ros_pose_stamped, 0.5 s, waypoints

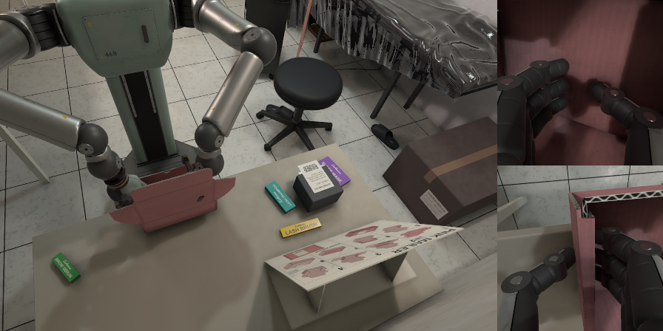R 530 -109 31, 0 14 -99, -1 99 14, 5, tips 0 -12 142, 23 11 145, 0 11 144, -23 11 144. L 563 26 27, -17 -35 -92, -5 94 -35, 22, tips 0 20 144, 23 -20 147, 0 -20 147, -23 -20 147. Base. Camera 1057 -25 898, -51 28 -81, 39 92 7
right_pose: {position: {x: 0.5299, y: -0.1094, z: 0.0312}, orientation: {x: 0.004, y: -0.998, z: -0.068, w: 0.002}}
right_gripper: {position: 0.0050}
right_thumb: {thumb_x: 0.0000, thumb_y: -0.0117, thumb_z: 0.1423}
right_index: {index_x: 0.0230, index_y: 0.0112, index_z: 0.1447}
right_middle: {middle_x: 0.0000, middle_y: 0.0110, middle_z: 0.1442}
right_ring: {ring_x: -0.0230, ring_y: 0.0106, ring_z: 0.1444}
left_pose: {position: {x: 0.5634, y: 0.0263, z: 0.0270}, orientation: {x: 0.008, y: -0.980, z: 0.180, w: 0.086}}
left_gripper: {position: 0.0222}
left_thumb: {thumb_x: 0.0000, thumb_y: 0.0196, thumb_z: 0.1442}
left_index: {index_x: 0.0230, index_y: -0.0201, index_z: 0.1469}
left_middle: {middle_x: 0.0000, middle_y: -0.0202, middle_z: 0.1471}
left_ring: {ring_x: -0.0230, ring_y: -0.0199, ring_z: 0.1471}
base: {forward: 0.0000, left: 0.0000, turn_left: 0.000}

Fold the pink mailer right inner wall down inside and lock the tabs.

right_pose: {position: {x: 0.5315, y: -0.1077, z: 0.0219}, orientation: {x: 0.003, y: -0.999, z: 0.048, w: 0.002}}
right_gripper: {position: 0.0003}
right_thumb: {thumb_x: 0.0000, thumb_y: 0.0060, thumb_z: 0.1329}
right_index: {index_x: 0.0230, index_y: 0.0026, index_z: 0.1416}
right_middle: {middle_x: 0.0000, middle_y: 0.0034, middle_z: 0.1415}
right_ring: {ring_x: -0.0230, ring_y: 0.0031, ring_z: 0.1417}
left_pose: {position: {x: 0.5593, y: 0.0252, z: 0.0101}, orientation: {x: 0.007, y: -0.978, z: 0.186, w: 0.093}}
left_gripper: {position: 0.0416}
left_thumb: {thumb_x: 0.0000, thumb_y: 0.0396, thumb_z: 0.1481}
left_index: {index_x: 0.0230, index_y: -0.0200, index_z: 0.1469}
left_middle: {middle_x: 0.0000, middle_y: -0.0197, middle_z: 0.1462}
left_ring: {ring_x: -0.0230, ring_y: -0.0197, ring_z: 0.1472}
base: {forward: 0.0001, left: 0.0001, turn_left: 0.000}
